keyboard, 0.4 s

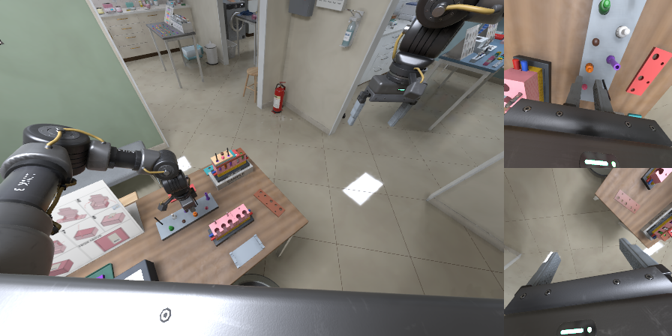R 358 304 420, 0 100 0, -100 0 4, 110. L -275 710 336, 0 100 0, -57 0 82, 22. Base. Camera 1620, 0 78 62, 100 0 0

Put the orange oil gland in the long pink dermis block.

L> a2 f19
